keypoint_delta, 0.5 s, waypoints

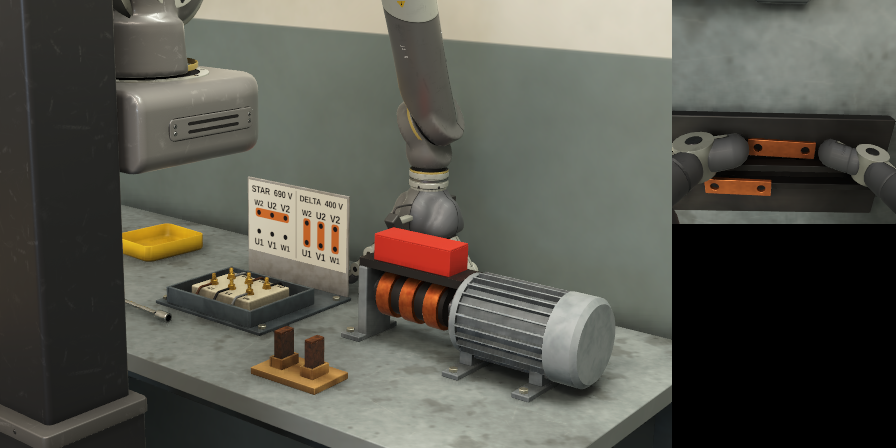R 144 557 1659, 0 100 0, -75 0 66, 52, tips 0 -39 160, 30 125 156, 0 36 163, -30 125 156. Base. Camera 573, 0 26 97, 100 -1 0

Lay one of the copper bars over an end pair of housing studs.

R500502500494500505506500495t500502499i500499501m500495497r500499501 B500500500
